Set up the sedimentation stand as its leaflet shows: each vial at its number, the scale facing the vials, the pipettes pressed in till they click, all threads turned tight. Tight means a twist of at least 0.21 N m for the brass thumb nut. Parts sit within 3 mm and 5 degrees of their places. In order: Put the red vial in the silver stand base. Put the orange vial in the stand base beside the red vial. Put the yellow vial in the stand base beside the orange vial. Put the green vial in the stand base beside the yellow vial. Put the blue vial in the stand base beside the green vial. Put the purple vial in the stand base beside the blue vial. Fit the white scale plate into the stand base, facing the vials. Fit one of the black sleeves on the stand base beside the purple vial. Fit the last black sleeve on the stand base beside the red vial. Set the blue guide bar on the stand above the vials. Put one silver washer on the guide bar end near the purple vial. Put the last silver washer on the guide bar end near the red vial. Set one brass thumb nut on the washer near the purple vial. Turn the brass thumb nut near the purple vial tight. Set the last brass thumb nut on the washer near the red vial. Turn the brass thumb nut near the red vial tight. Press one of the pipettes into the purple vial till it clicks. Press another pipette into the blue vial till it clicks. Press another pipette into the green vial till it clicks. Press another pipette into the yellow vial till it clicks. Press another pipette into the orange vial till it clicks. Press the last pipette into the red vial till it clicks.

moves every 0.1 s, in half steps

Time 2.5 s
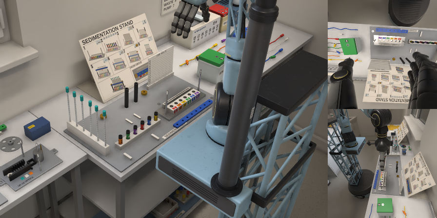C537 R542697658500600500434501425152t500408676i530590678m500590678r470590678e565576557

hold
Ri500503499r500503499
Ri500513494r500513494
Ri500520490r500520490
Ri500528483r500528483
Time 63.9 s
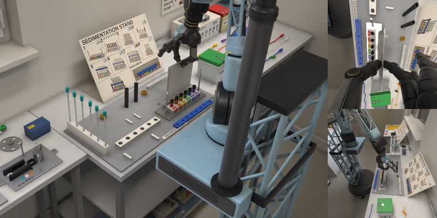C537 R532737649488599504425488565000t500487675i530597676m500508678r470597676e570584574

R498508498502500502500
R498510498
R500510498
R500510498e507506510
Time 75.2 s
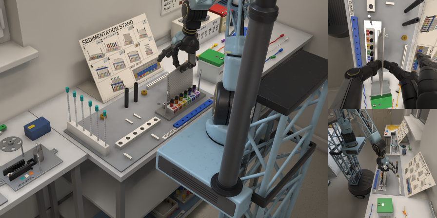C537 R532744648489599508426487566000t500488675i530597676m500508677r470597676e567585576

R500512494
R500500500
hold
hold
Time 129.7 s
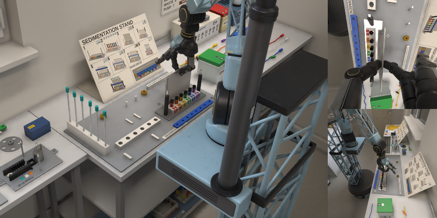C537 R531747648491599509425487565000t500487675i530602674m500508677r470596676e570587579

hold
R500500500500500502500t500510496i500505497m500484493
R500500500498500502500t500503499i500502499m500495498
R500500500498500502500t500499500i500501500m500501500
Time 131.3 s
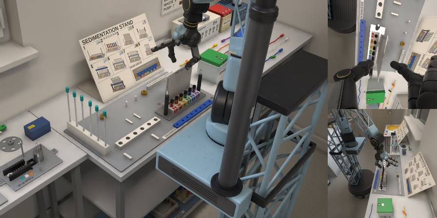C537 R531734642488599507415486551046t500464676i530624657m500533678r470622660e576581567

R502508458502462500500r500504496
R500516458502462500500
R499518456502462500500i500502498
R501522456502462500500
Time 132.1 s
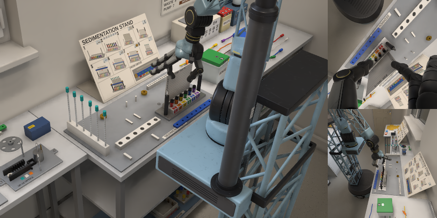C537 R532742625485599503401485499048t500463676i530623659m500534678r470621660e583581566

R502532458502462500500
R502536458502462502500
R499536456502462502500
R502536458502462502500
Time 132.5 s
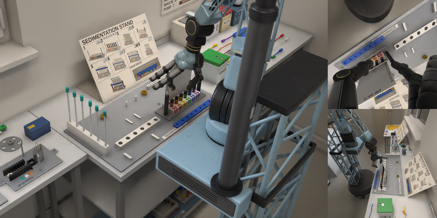C537 R532749616484599500405485472048t500463676i530623659m500534678r470621660e586584570

R502538458502462502500
R502540458502462502500
R502542458502462502500
R499542456500462502500
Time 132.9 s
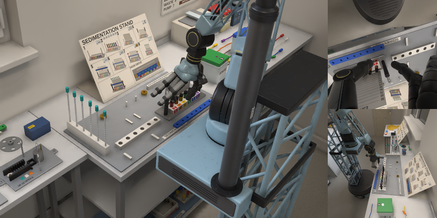C537 R532757607483599497416484447048t500463676i530623659m500534678r470621660e588587576

R500542458500462502500
R502542458500462502500
R502542458502462502500
R502540462502466502500
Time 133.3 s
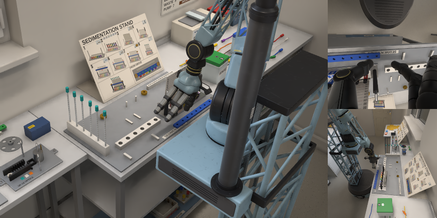C537 R532766599483598493434483427048t500463676i530623659m500534678r470621660e587592583

R500536468500470500500
R501530476500476500500
R501526482500482500500
R501526488
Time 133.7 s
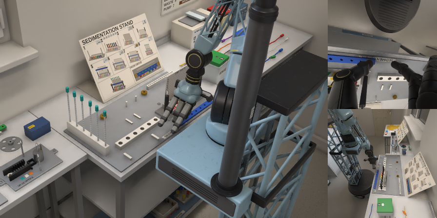C537 R533772593484598490449483416048t500463676i530623659m500534678r470621660e583596589

R500528494
R500522500500500500500
R500510500
hold
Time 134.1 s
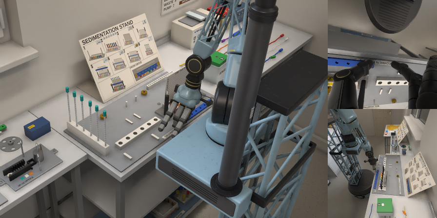C537 R533777593483598490450483415048t500463676i530623659m500534678r470621660e579599593

R500500500
hold
hold
hold
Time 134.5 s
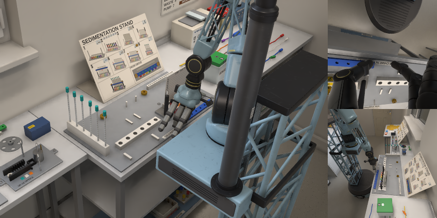C537 R533777593483598490450483415048t500463676i530623659m500534678r470621660e578598593

R496508500
R494518502
R494528502
R496530502
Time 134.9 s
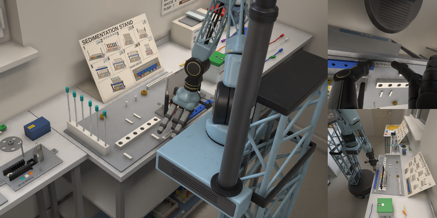C537 R532781593483598490450483415048t500463676i530623659m500534678r470621660e574601596

R498524500
R498516502
R496508504
R490504509
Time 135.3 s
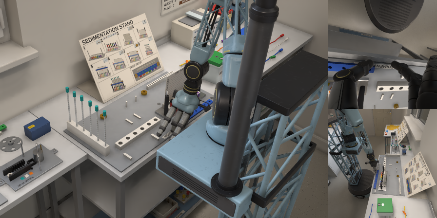C537 R531784594483598490449483416047t500464676i530623659m500534678r470621660e569603599

R485502513
R483502515
R485502515t500499501
R487502513
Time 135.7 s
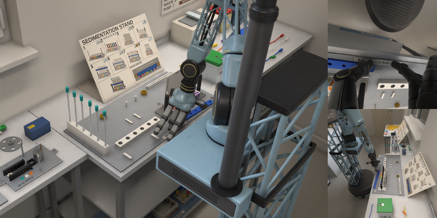C537 R528784596484598490449483416046t500465675i530623659m500534678r470621660e568604600

R490502509t500498501
R492502504t500497501
R496502494
R495500484t500496501
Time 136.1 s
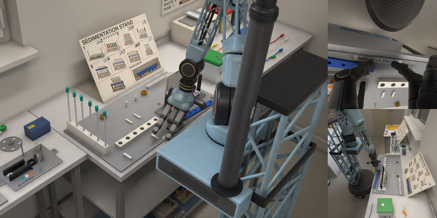C537 R527783597484598490449483415048t500463676i530623659m500534678r470621660e568604600

R486500473
R476500469
R467502476
R463504486t500501500
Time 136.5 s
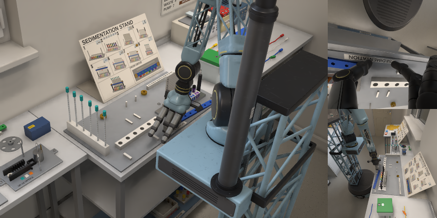C537 R522783592484598491449483415051t500460676i530623659m500535678r470621660e559602598

R466504500t500502500
R469504510t500503500
R477504513t500503500
R487504511
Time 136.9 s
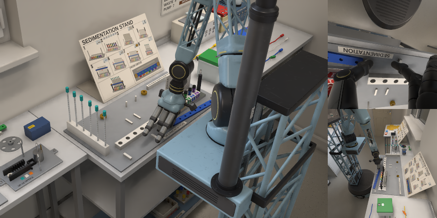C537 R517783593484598490449484416047t500464676i530623659m500535678r470621660e555603599

R492504506t500501500
hold
hold
hold
Rt500499500
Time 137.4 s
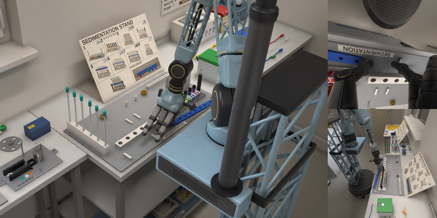C537 R517783594484598490449483416046t500465676i530623659m500535678r470621660e556603599

R498502502500504500500
R494498506500510500500
R495496510500516502500t500498500
R501498514500520502500
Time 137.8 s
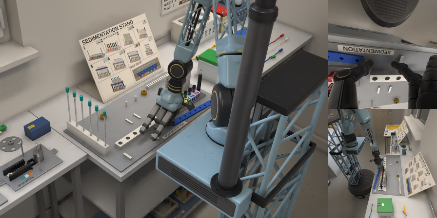C537 R516783595483598492442483420047t500464676i530623659m500535678r470621660e555603599

R507500518500516502500t500499500
R509500519
R519498521
R526498527
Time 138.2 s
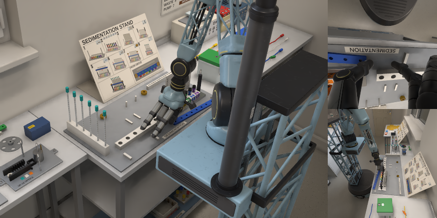C537 R519783600482598493438483423048t500463676i530623659m500535678r470621660e559603600

R530500530
R536500534
R538500532
R536500530
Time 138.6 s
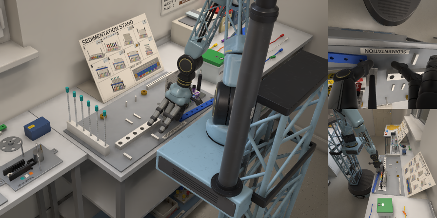C537 R526783606482598493438483423047t500464675i530623659m500535678r470621660e572605601

R529502524t500499501
R521500521
R515502515
R509502510t500496501
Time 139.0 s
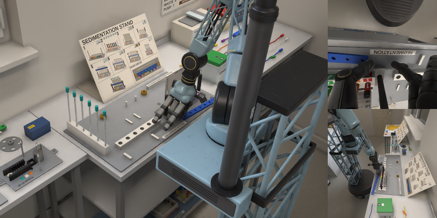C537 R530783610482598493439483423045t500466676i530623659m500535678r470621660e580606602

hold
Rt500495501
Rt500494501
hold
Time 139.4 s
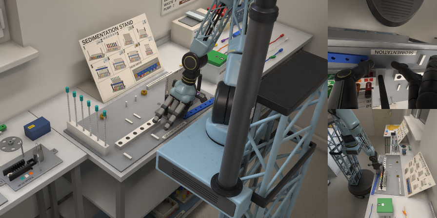C537 R530783610482598493438483423046t500465676i530623659m500535678r470621660e580607602

Rt500494501
Rt500494501
hold
R500500498t500494501
R498494496t500494501
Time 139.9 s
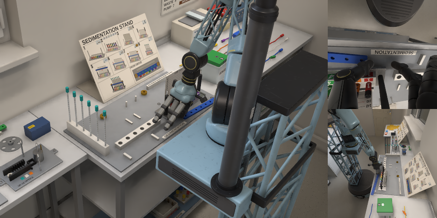C537 R530783610482598493438483423048t500463676i530623659m500535678r470621660e580606601

R498488496498500500500
R498480496t500498500
R502476502500498500500t500502499
R508474508500494500500t500504499
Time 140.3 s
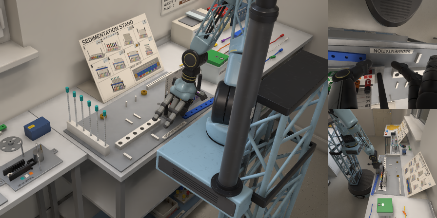C537 R530779610482598492439483423051t500460676i530623659m500535678r470621660e583605599

R517476517500486498500
R532476530502476498500
R542474540502468496500
R549472545502464496500
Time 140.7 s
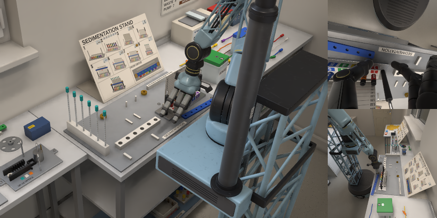C537 R535774615486599491451485414048t500463676i530623659m500535678r470621660e595605596

R551472547502464496500
R551474549504464496500
R551476547504462496500e555512485
R549478547504462498500
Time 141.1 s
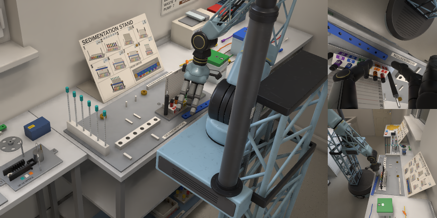C537 R546768625491599490475488404048t500463676i530623659m500535678r470621660e608607592

R551480547506464498500
R551480547506464498500
R549482547506462496500
R551486549506462498500
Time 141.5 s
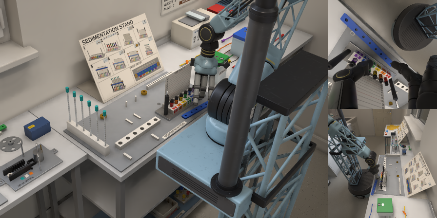C537 R556764635495600491501491400048t500463676i530623659m500535678r470621660e617609589

R551488547506462498500
R551490545506464498500
R551494547506464498500
R551500547506464498500e538526498
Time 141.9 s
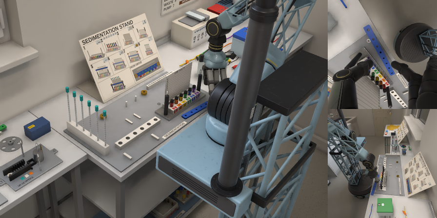C537 R567762644499600494527495404048t500463676i530623659m500535678r470621660e624613588

R551504547506462500500
R551512547506462500500
R547516541506466500500
R536518532504474500500
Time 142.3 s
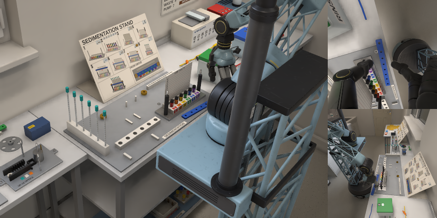C537 R577764654500600497551498414048t500463676i530623659m500535678r470621660e632620588

R527518522504482500500
R521520519504484500500e538544502
R519522519504486500500e566574496
R519526517502488500500e574588496
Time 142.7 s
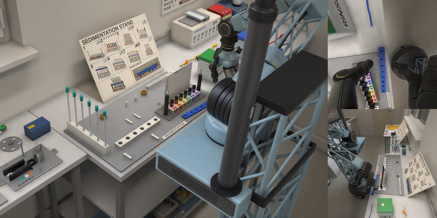C537 R582768658500600499562499422048t500463676i530623659m500535678r470621660e641629588

R517530515502490500500e566590498
R511534509502492500500e564598498
R510536507502494500500e554592497
R506538506
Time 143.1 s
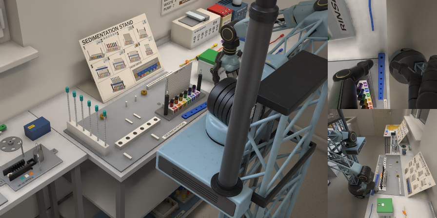C537 R585775661500600500567500425048t500463676i530623659m500535678r470621660e653648588

R500532502
R498518500
hold
R498500500
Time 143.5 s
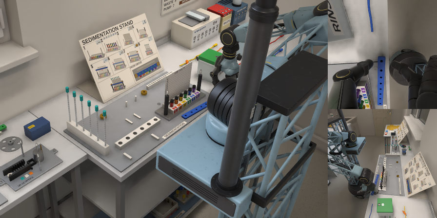C537 R585779661500600500567500426048t500463676i530623659m500535678r470621660e654652589

hold
hold
hold
R500508500502498500500t500503500i500502498m500497500r500503497
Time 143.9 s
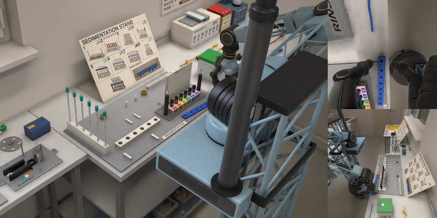C537 R585779661500600500567500426048t500463676i530623659m500534678r470621660e654652589

R500518500t500505500m500495500
R498530500500498498500
R498534500t500505500m500495500r500504496e499522514
R498528500t500505500m500495500
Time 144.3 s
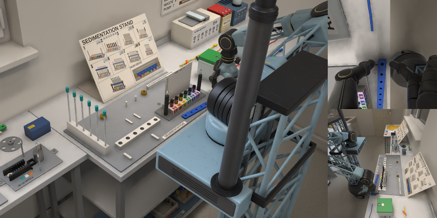C537 R584785662501600500568500427037t500468676i530622659m500529678r470620661e653654591

R502516498502500500500
R500506500t500504500m500496500
Rt500504500m500496500
Rt500504500m500496500
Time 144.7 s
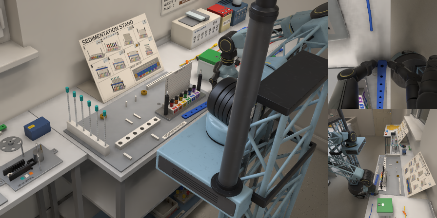C537 R584787662501600501568500427027t500473676i530622659m500524678r470620661e653656592

Rt500504500m500496500
R500500498t500504500m500496500
Rt500501500m500499500
R500498500t500506498i500501499m500490496r500503497
R500494500t500513495i500497502m500479491r500499500
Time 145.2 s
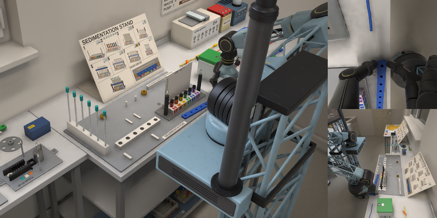C537 R585787662501600501568500427021t500476676i530621660m500521677r470619662e653656592

R500490500t500519492i500494505m500471486r500496503
R500488500i500492506m500472488r500494504
R500488500t500519493i500494504r500496503
R500488500t500518493i500496503r500498501
